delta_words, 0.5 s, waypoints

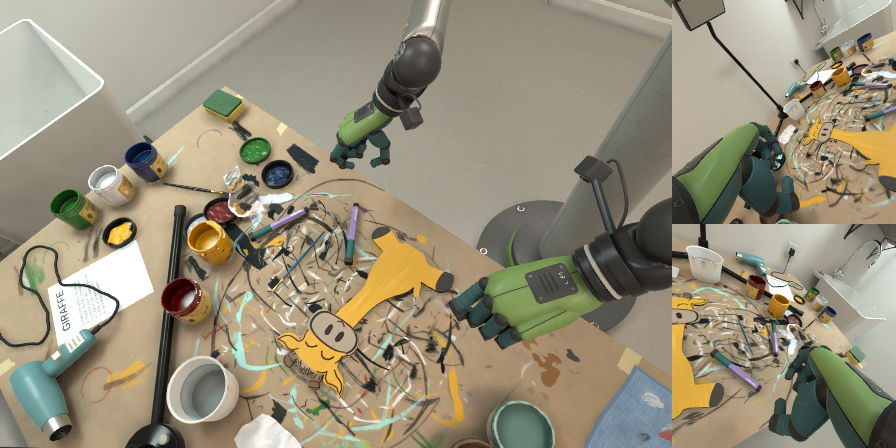R -43 625 486, 0 99 -15, -100 0 -1, 17, tips 17 25 107, 17 69 108, 7 44 74, -10 40 66, -21 39 60. L 110 523 157, -25 97 -4, 95 26 19, 20, tips 17 -22 106, 17 -72 108, 7 -43 74, -10 -40 66, -21 -39 59. Camera 1492, -13 86 50, 99 15 0

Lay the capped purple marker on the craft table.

done
